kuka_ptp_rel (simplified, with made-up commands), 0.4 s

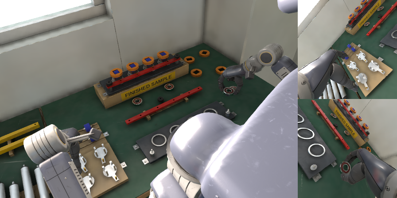R joints 81 36 -75 114 46 -81 -10, 440 -264 68, 1 0 -100, 93 38 0, 39, tips 15 19 124, 24 74 125, 6 73 125, -10 40 58, -21 40 52. L joints 88 54 -59 105 68 -88 -16, 422 401 152, 0 0 -100, -96 28 0, 96, tips 15 12 123, 23 -106 124, 6 -106 125, -10 -40 66, -21 -39 60. Torso joints 598. Base. Camera -83 385 760, 66 -33 -68, -51 -86 -8

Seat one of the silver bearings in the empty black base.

R: PTP_REL {A1 -10.66, A2 -6.68, A3 -8.73, A4 8.97, A5 -18.94, A6 -4.00, A7 19.75}
R: GRIP(24.2)
R: SET_ring({ring_x 0.5, ring_y 1.5, ring_z -1.1})
L: PTP_REL {A1 -0.02, A2 0.02, A3 0.00, A4 0.06, A5 -0.01, A6 -0.02, A7 0.08}
